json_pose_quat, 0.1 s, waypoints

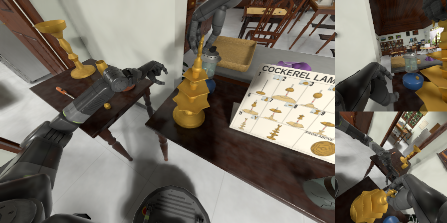R 542 -3 350, 0 -1 -100, 11 99 -1, 8, tips 14 41 123, 21 63 125, 5 65 124, -12 62 121, -27 62 109. L 621 145 182, 34 -61 -71, -86 9 -50, 24, tips 15 -19 125, 15 -74 126, 6 -43 74, -10 -41 66, -21 -39 59. Base. Camera 169 19 501, 61 16 -78, 21 -98 -4
{"right": {"position": [0.542, -0.003, 0.350], "rotation": [0.001, 0.055, 0.998, -0.004], "gripper": 0.008, "thumb": [0.014, 0.041, 0.123], "index": [0.021, 0.063, 0.125], "middle": [0.005, 0.065, 0.124], "ring": [-0.012, 0.062, 0.121], "little": [-0.027, 0.062, 0.109]}, "left": {"position": [0.621, 0.145, 0.182], "rotation": [0.052, 0.558, -0.738, 0.377], "gripper": 0.024, "thumb": [0.015, -0.019, 0.125], "index": [0.015, -0.074, 0.126], "middle": [0.006, -0.043, 0.074], "ring": [-0.010, -0.041, 0.066], "little": [-0.021, -0.039, 0.059]}, "base": [0.000, 0.000, 0.000]}

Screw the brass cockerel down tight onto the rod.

{"right": {"position": [0.541, -0.002, 0.350], "rotation": [0.001, 0.177, 0.984, -0.005], "gripper": 0.000, "thumb": [0.021, 0.070, 0.108], "index": [0.020, 0.046, 0.119], "middle": [0.005, 0.057, 0.121], "ring": [-0.012, 0.056, 0.120], "little": [-0.027, 0.060, 0.109]}, "left": {"position": [0.620, 0.144, 0.183], "index": [0.015, -0.073, 0.126], "middle": [0.007, -0.044, 0.073]}, "base": [0.000, 0.000, -0.001]}
